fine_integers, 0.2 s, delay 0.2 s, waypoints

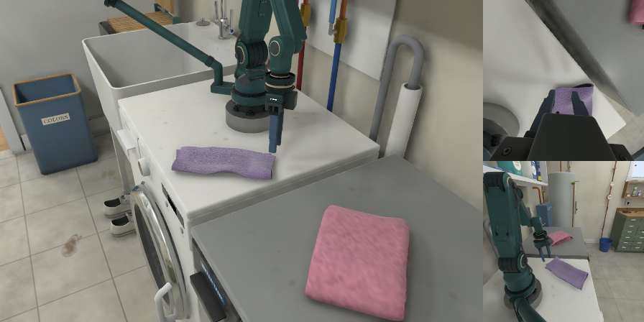R 184 112 55, 13 1 -99, 99 -5 12, 33. Camera 990 275 595, -77 -24 -59, -29 96 0
18375,11249,5490,22115,21136,1508,3268

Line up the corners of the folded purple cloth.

17304,11336,3890,20800,22607,1039,2968
